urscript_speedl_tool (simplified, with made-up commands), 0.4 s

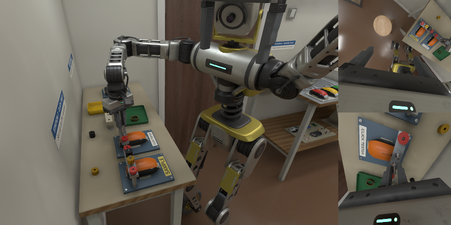R -186 450 670, 0 100 0, -65 0 -76, 15. L 111 80 364, 0 100 0, -63 0 78, 110. Base. Camera 555, 1 51 86, 100 -1 0

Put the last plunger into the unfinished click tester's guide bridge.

right: speedl(in_tool([0.000, 0.000, 0.022, 0.00, 0.00, 0.00]), a=5)
right: rq_move(233)
left: speedl(in_tool([0.000, 0.000, 0.000, 0.00, 0.00, 0.00]), a=5)
left: rq_move(0)
set_base([0.000, 0.000, 0.000])
